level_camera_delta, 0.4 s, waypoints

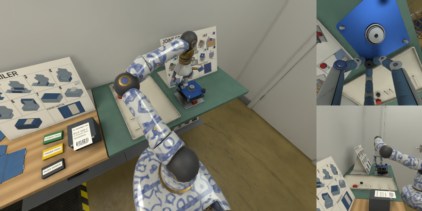R 130 513 545, 0 100 0, -61 0 -79, 22, tips 0 -19 146, 16 10 147, -16 9 147. Base. Camera 614, 0 80 60, 100 0 0

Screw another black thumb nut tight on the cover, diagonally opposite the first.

R500500500500414500505t500497500i503502500m498501500 B500500500
